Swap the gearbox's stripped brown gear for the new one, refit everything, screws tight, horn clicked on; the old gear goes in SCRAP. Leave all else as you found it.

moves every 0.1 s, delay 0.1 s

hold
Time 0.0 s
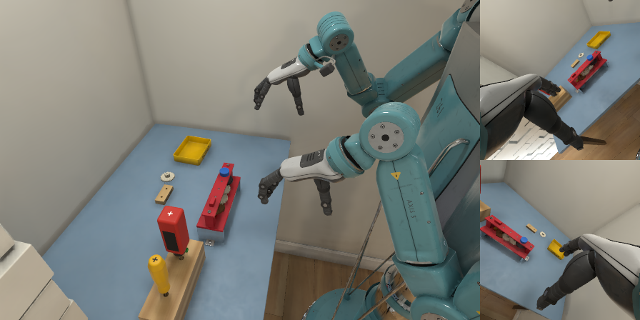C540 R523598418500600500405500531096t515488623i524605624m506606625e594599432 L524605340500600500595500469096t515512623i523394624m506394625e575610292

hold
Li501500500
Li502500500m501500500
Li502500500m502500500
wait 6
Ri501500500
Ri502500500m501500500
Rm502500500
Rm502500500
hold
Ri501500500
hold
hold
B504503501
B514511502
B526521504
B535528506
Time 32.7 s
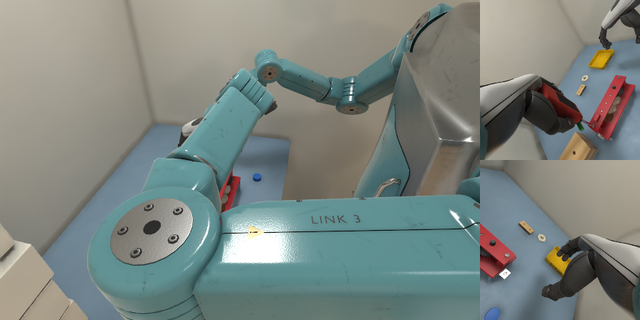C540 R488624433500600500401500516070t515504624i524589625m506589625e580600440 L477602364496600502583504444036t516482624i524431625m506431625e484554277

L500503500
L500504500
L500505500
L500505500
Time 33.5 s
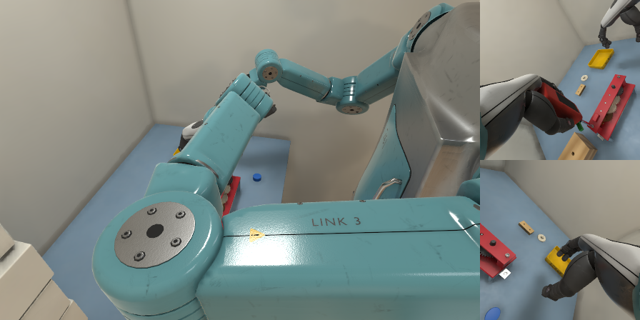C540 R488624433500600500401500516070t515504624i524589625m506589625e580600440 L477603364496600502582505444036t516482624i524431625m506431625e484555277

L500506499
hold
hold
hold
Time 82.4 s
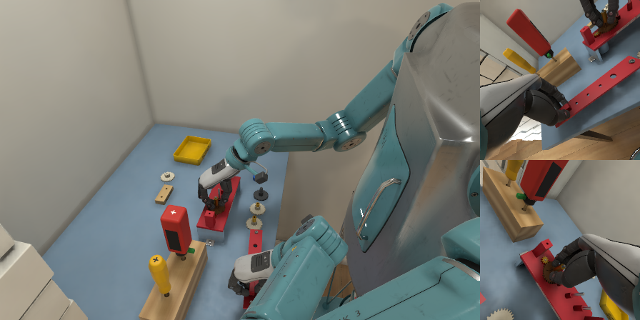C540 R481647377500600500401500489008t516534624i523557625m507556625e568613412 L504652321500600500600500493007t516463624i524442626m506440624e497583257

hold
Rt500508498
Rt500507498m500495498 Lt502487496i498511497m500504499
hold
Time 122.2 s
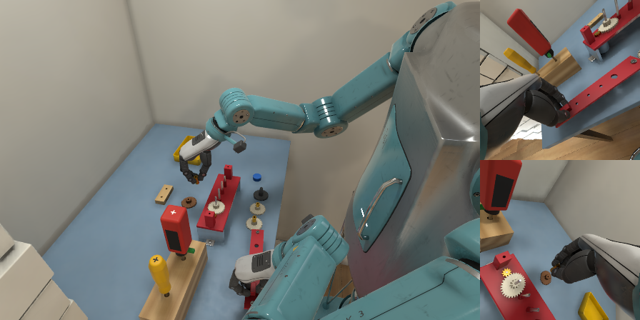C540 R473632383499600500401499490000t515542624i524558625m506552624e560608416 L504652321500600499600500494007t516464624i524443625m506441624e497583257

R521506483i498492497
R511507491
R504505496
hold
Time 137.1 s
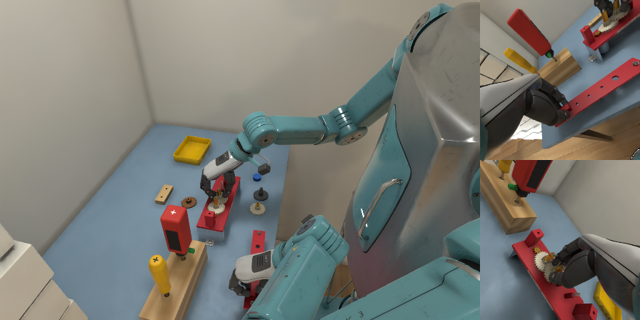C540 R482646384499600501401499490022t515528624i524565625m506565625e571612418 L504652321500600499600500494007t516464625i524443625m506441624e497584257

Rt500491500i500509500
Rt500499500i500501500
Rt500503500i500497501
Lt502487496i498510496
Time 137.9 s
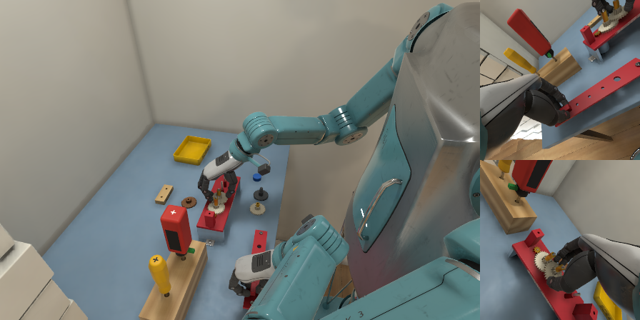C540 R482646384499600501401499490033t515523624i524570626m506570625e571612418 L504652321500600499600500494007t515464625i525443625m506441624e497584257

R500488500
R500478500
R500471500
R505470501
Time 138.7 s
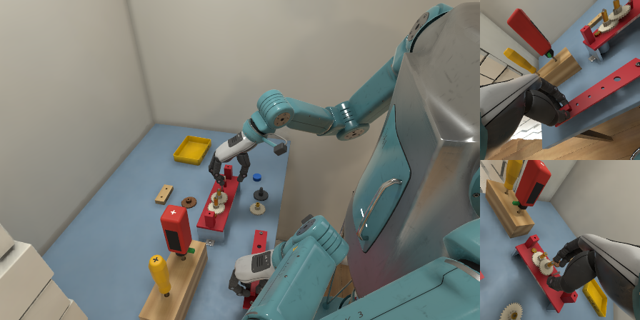C540 R495632386499600500401499490033t515523624i524570626m506570625e578611424 L504652321500600499600500494007t515464625i525443625m506441624e497584257

R543511506
R534521504500500499500 Lt503486495i497510496
R519532502
R507538501
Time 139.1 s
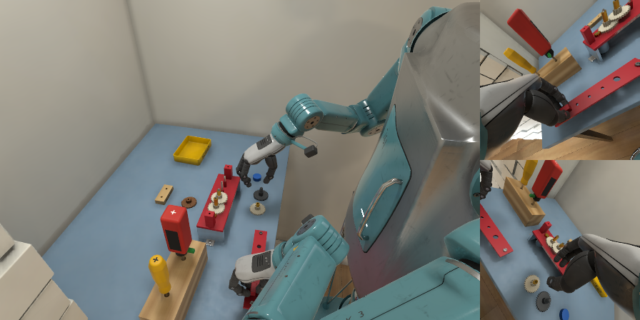C540 R510640388499600500400499490033t515523624i524570626m506570625e594611428 L504652321500600500600500494007t515464624i524443625m506441624e497584257

R501534500
R500525500e505500499
R500514500
hold
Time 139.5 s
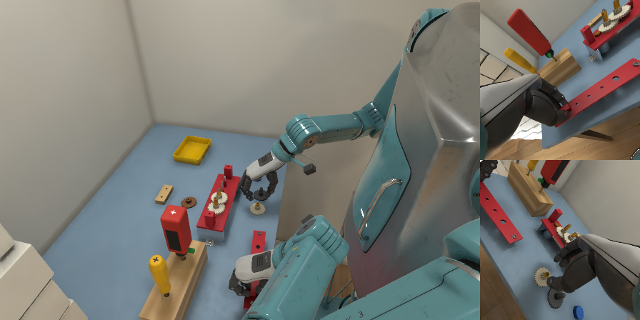C540 R510651388500600500401500490033t515523624i524570626m506570625e597611427 L504652321500600499600500494007t515464624i524443625m506441624e497584257

hold
hold
hold
R500506500
R500513500
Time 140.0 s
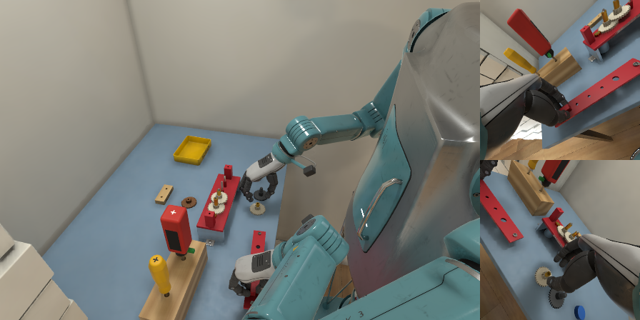C540 R510652388500600500401500490033t515523624i524570626m506570625e597611427 L504652321500600499600500494007t515464624i524443625m506441624e497584257

R500518500
R499519500
R499518500 Lm500503499
R500515500
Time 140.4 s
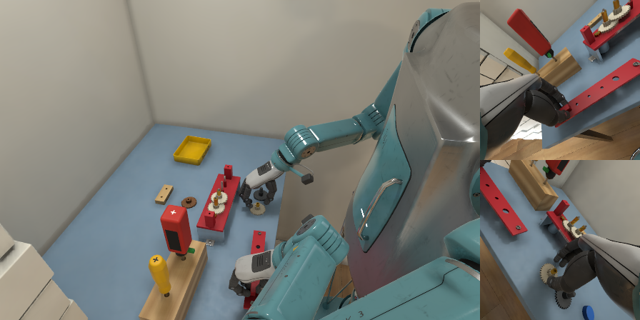C540 R510660388500600500401500490033t515523624i524570626m506570625e598612425 L504652321500600499600500494007t515464624i524443625m506441624e497584257

R501508500
hold
R500500500
hold
Rt500501500i500497500m500498500
Rt500504500i500494500m500495500
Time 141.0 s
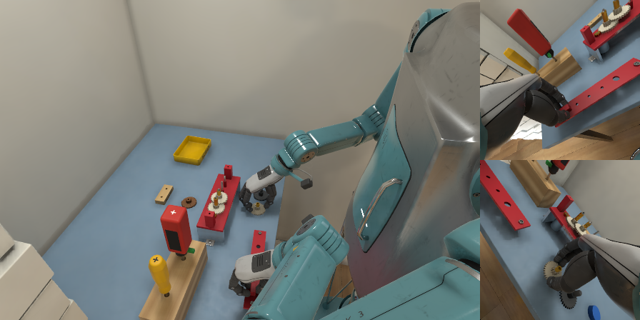C540 R510662388500600500401500490033t515523624i524570626m506570625e599612425 L504652321500600499600500494007t515464624i524443625m506441624e497584257

hold
Ri500494500m500495500
Rt499503500i500494500m500495500
Rt499503500i500494500m500495500
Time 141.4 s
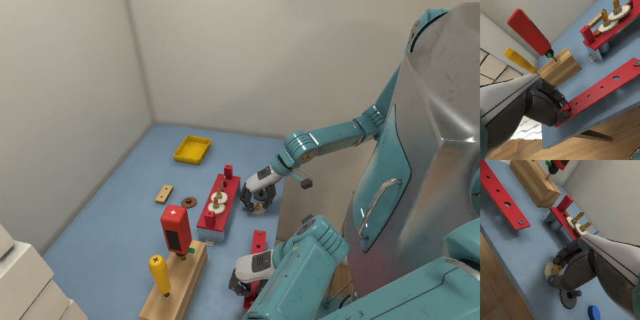C540 R510662388500600500401500490022t516526624i524563626m506564625e599612425 L504652321500600499600500494007t515464624i524443625m506441624e497584257

Rt500503500i500494500m500495500
Rt500504500m500495500
Rt500504500
Rt500504500
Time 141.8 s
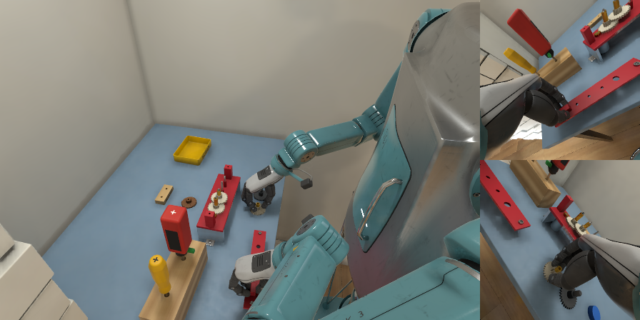C540 R510662388500600500401500490012t515530624i524557626m506558625e599612425 L504652321500600499600500494007t515464624i524443625m506441624e497584257

Rt500504500
Rt500500501i500499500
Rt500504499i499496499m500497499
Rt501509497i499494498m500495498
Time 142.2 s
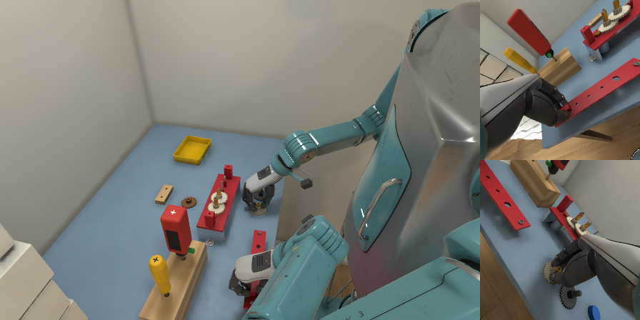C540 R510662388500600500401500490009t515532625i524556626m506557625e599612425 L504652321500600499600500494007t515464624i524443625m506441624e497584257

Rt501512495i499493497m500494497
Rt501511496
Rt501512496i498494498m500493497
hold
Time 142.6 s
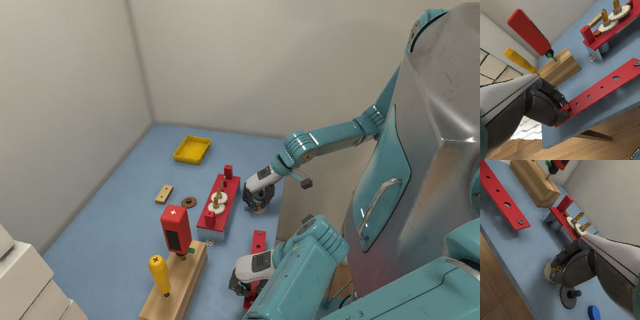C540 R510662388500600500401500490005t515534623i524553625m506556625e599612425 L504652321500600499600500494007t515464624i524443625m506441624e497584257

hold
hold
hold
hold
R500498500
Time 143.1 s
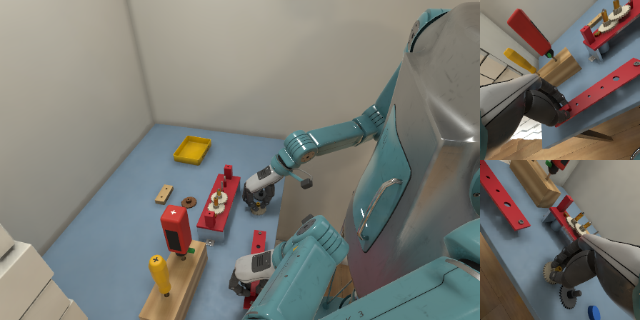C540 R510662388500600500401500490006t515534624i523554625m507555625e599612425 L504652321500600499600500494007t515464624i524443625m506441624e497584257

R500487500
R499473500
R499459500
R499449500
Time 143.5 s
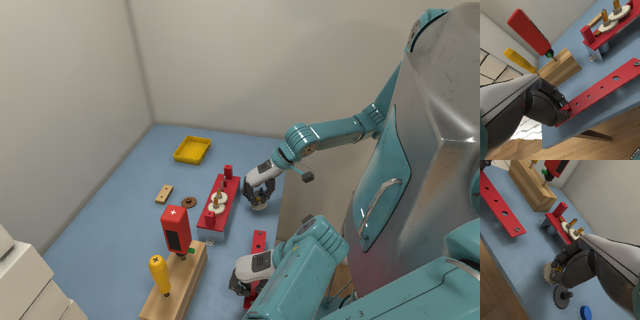C540 R510652388500600500401500490005t516534624i523554625m507555625e597611427 L504652321500600499600500494007t515464624i524443625m506441624e497584257

R494447501
R485453502
R468470504
R454488506
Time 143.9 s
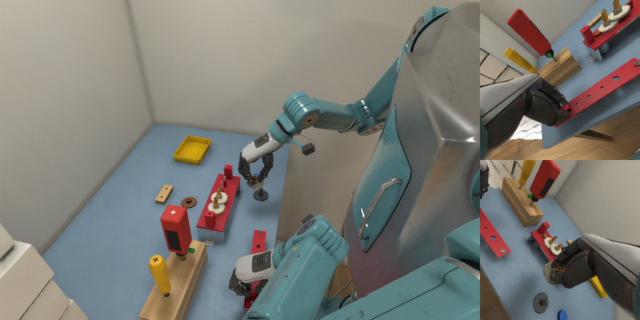C540 R503633389500600500401499490005t516534624i523554625m507555625e585610428 L504652321500600499600500494007t515464624i524443625m506441624e497584257

R451497507
R458500506
R472505503
R485509502
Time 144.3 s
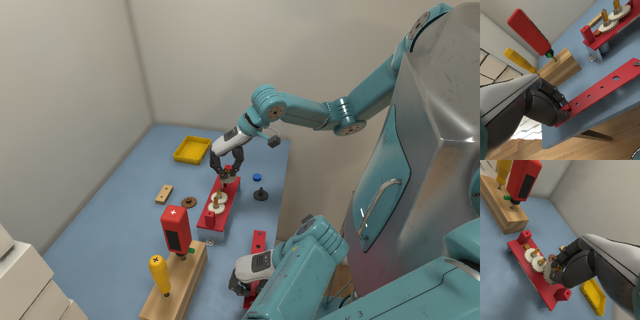C540 R485633391500600500401500490005t516534624i523554625m507555625e571609425 L504652321500600499600500494007t515464624i524443625m506441624e497584257

R494507501
hold
hold
hold
hold
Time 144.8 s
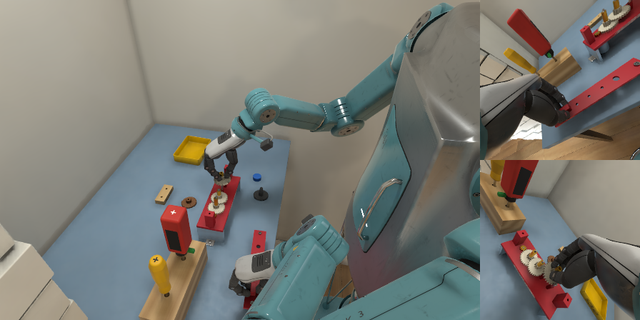C540 R484635392500600500401500490005t516534624i523554625m507555625e570609424 L504652321500600499600500494007t515464624i524443625m506441624e497584257

R500501500500500501500
R500503500500500503500
R499505499499500503500t500512497i499495498
R500506499
R500506500
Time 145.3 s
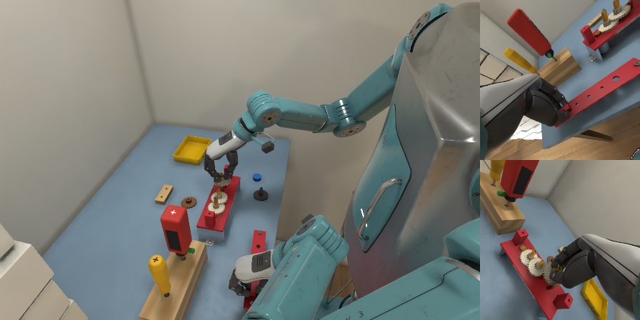C540 R484636391497600499401497490005t515534624i524554625m507555625e572609424 L504652321500600499600500494007t515464624i524443625m506441624e497584257

R500506500
R500506500
R500506500
R500506500
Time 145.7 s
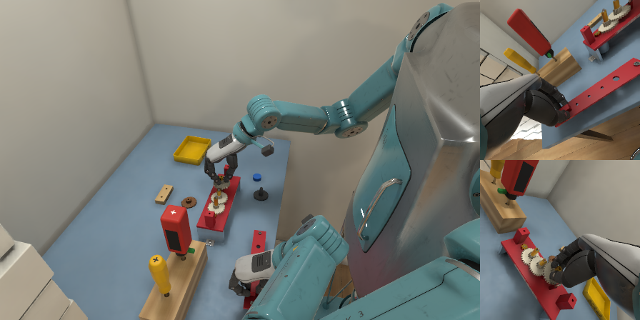C540 R484639391497600499401497490005t515534624i524554625m507555625e573610424 L504652321500600499600500494007t515464624i524443625m506441624e497584257

R500506500
R500505500
R500505500
R500506500
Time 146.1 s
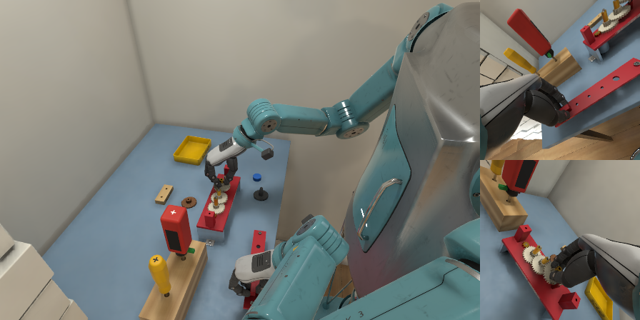C540 R484641391497600499401497490005t515534624i524554625m507555625e574610423 L504652321500600499600500494007t515464624i524443625m506441624e497584257

R500506500
R500505500
R500505500
hold
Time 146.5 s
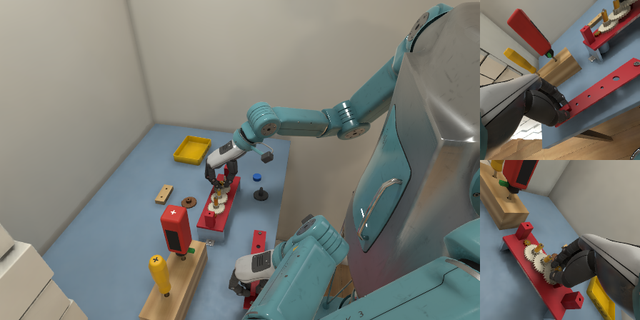C540 R484644391497600499401497490005t515534624i524554625m507555625e575611423 L504652321500600499600500494007t515464624i524443625m506441624e497584257

hold
R500501500i499496499
Rt500505499i500498500m500497499
Rt500499500i500500499m500501500
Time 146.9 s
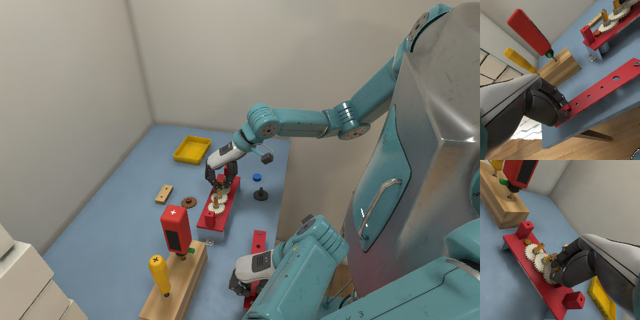C540 R484644391497600499401496490006t515534624i524554625m507555625e575611423 L504652321500600499600500494007t515464624i524443625m506441624e497584257

Ri500501500
Rt500499500i500502500m500502500
Rt500498500i500502500m500502500
Rt500497500i500503500m500503500
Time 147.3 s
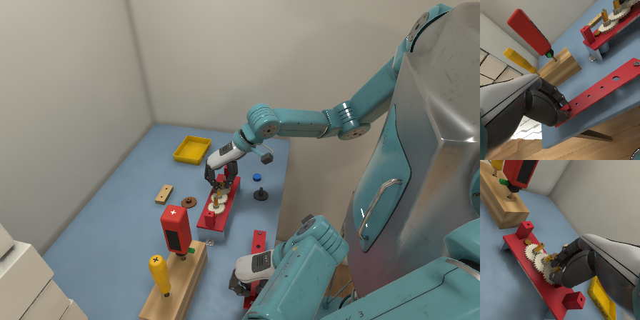C540 R484644391497600499401497490009t515532624i524556625m507558625e575611423 L504652321500600499600500494007t515464624i524443625m506441624e497584257

Rt500490500i500512500m500511500
Rt500487500i501512500m500512500
Rt500487499i500514499
Rt500496500i499506500
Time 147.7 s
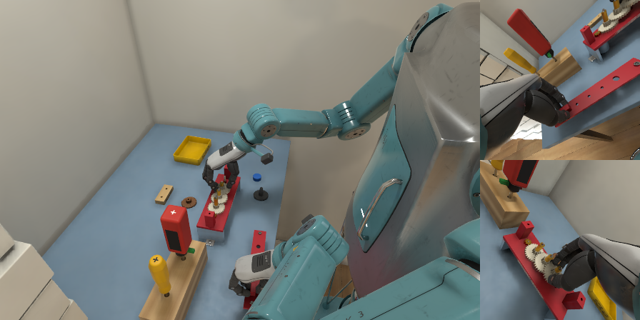C540 R484644391497600499401497490031t515522624i525567625m507568625e575611423 L504652321500600499600500494007t515464624i524443625m506441624e497584257

Rt500503500
hold
Ri500499500
hold
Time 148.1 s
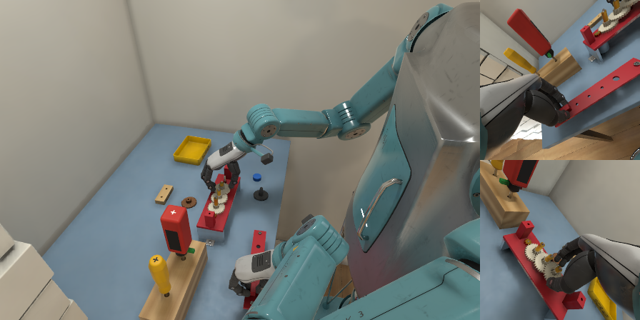C540 R484644391497600499401497490033t515523624i523571625m507570625e575611423 L504652321500600499600500494007t515464624i524443625m506441624e497584257

Rt500501500
hold
R500493500
R500482500
R502474501
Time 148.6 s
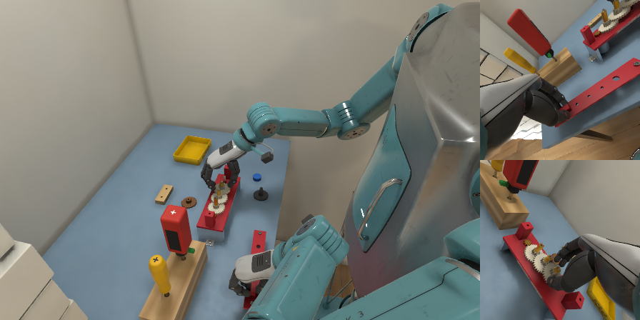C540 R484641391497600499401497490032t515523624i524571625m507570625e574610423 L504652321500600499600500494007t515464624i524443625m506441624e497584257

R506472502
R518479506
R533490512501500499500
R544498517501500498500
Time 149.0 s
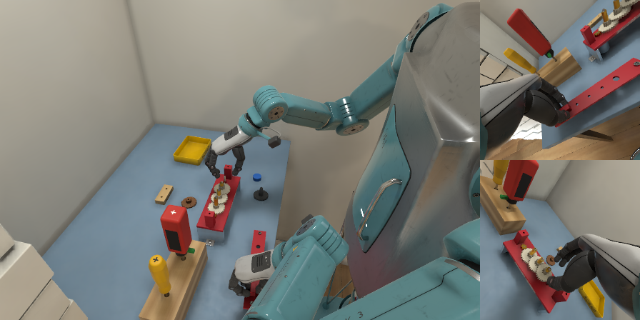C540 R491632394497600500401497490032t515523624i524571625m507570625e578609428 L504652321500600500600500494007t515464624i524443625m506441624e497584257

R548500518500500498500
R545506516500500498500
R539515514500500498500
R526526509500500498500
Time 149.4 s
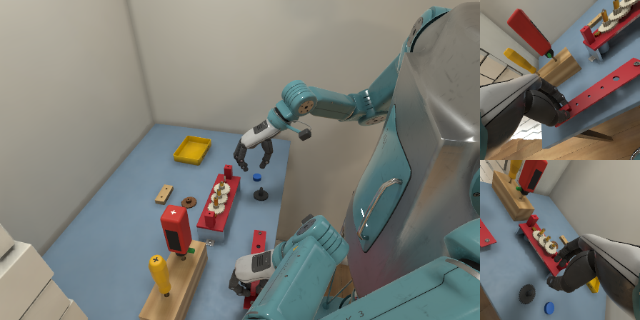C540 R510635401499600500400499490032t515523624i524571625m507570625e597605436 L504652321500600500600500494007t515464624i524443625m506441624e497584257

R512536504
R503537501
R500531500
R500520500
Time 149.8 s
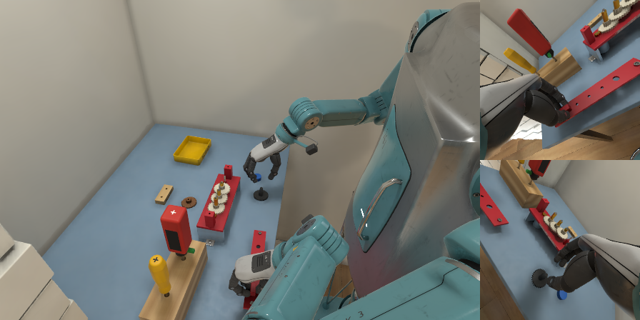C540 R513649402500600500400500490032t515523624i524571625m507570625e604606434 L504652321500600499600500494007t515464624i524443625m506441624e497584257

hold
hold
hold
hold
R499507500
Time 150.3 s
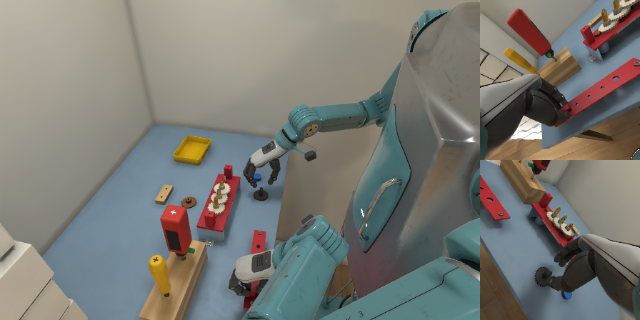C540 R513651402500600500400500490032t515523624i524571625m507570625e604606434 L504652321500600499600500494007t515464624i524443625m506441624e497584257

R499514500
R500518500
R500519500
R500518501
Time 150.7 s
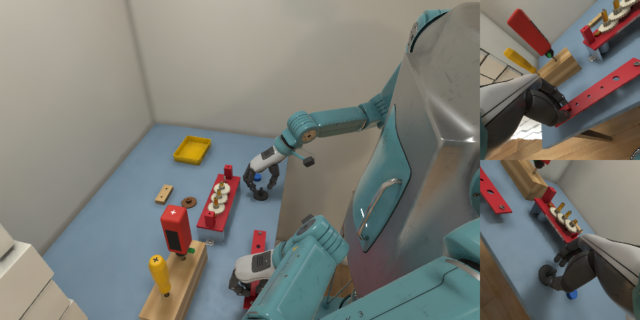C540 R513658402500600500400500490032t515523624i524571625m507570625e605607432 L504652321500600499600500494007t515464624i524443625m506441624e497584257

R500514501
R500508500
hold
hold
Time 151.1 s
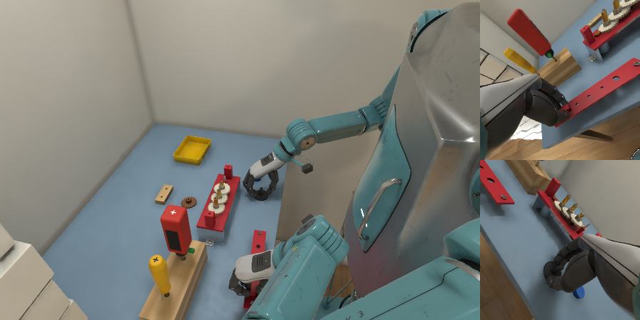C540 R513662403500600500400500490032t515523624i524571625m507570625e605608431 L504652321500600499600500494007t515464624i524443625m506441624e497584257

hold
Rt500504500i500496500m500495500
hold
Rt500504500i500496500m500495500
Rt500504500i500496500m500495500
Ri500496500m500495500
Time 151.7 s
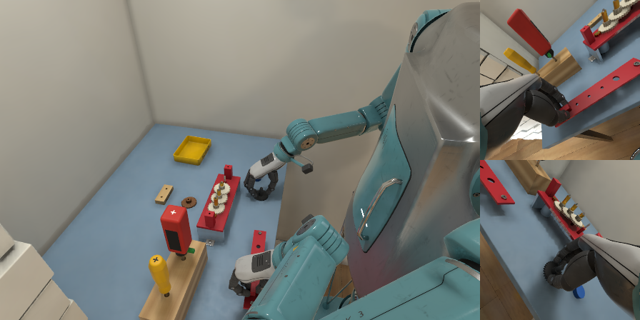C540 R513662403500600500400500490023t516527624i524566625m507565625e605608431 L504652321500600499600500494007t515464624i524443625m506441624e497584257

Rt500503500i500496500m500495500
Rt499503500i500496500m500495500
Rt499504500i500495500m500495500
Rt500504500i500495500
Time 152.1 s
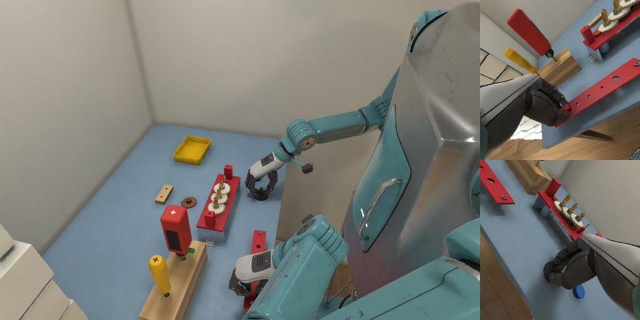C540 R513662403500600500400500490014t515531624i524561625m507558625e605608431 L504652321500600499600500494007t515464624i524443625m506441624e497584257

Rt500504500i500496500
Rt500501500i500500499
Rt500504498i500499499m499497498
hold
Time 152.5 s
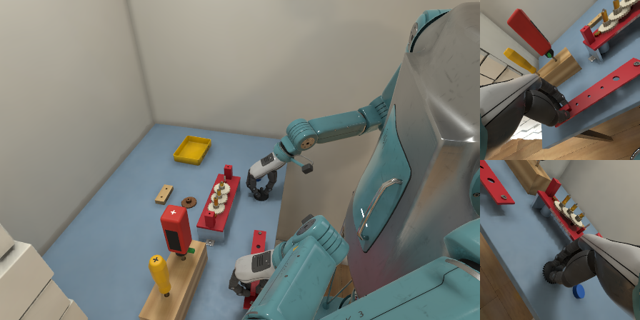C540 R513662403500600500400500490009t515533624i524557625m507557626e605608431 L504652321500600499600500494007t515464624i524443625m506441624e497584257

Rt500505499i500498500m500496499
Rt500505499m500496499
Rt500506499i499497500
Rt500508498i499497499m500495498
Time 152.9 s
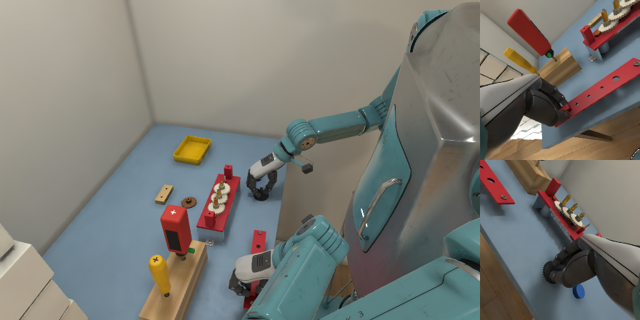C540 R513662403500600500400500490006t515535624i524556625m506556625e605608431 L504652321500600499600500494007t515464624i524443625m506441624e497584257

hold
Rt500508498i499497499m500494498
Rm499495498
hold
hold
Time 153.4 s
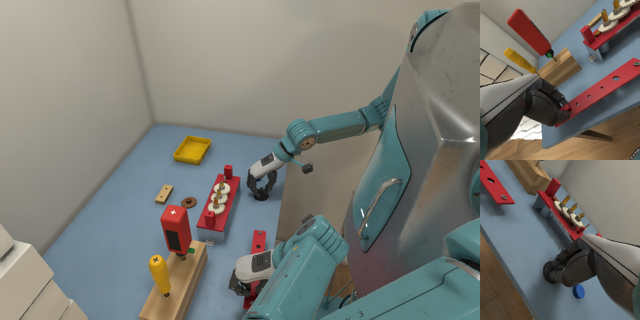C540 R513662403500600500400500490006t515535624i523556625m506555625e605608431 L504652321500600499600500494007t515464624i524443625m506441624e497584257

R500494500
R500482500
R499468500
R499456501e493491515
